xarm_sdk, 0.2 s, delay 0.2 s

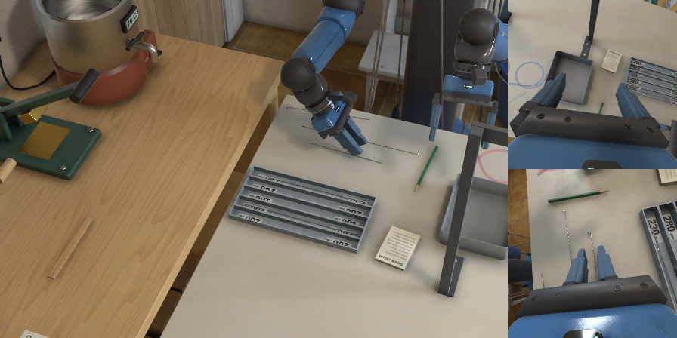R 456 -109 38, 8 63 -77, 99 -12 0, 22. L 536 110 198, 63 2 -78, 3 -100 0, 94. Camera 1756 120 1453, -62 -23 -75, -29 96 -5
right.set_servo_cartesian([455.6, -109.4, 37.9, -179.9, -39.6, 82.8])
right.set_gripper_position(197)
left.set_servo_cartesian([535.9, 110.0, 198.0, -179.9, -38.9, 1.4])
left.set_gripper_position(850)

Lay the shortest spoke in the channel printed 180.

right.set_servo_cartesian([455.6, -109.6, 16.3, -180.0, -39.5, 82.8])
left.set_servo_cartesian([536.1, 110.0, 198.0, -179.8, -38.9, 1.4])
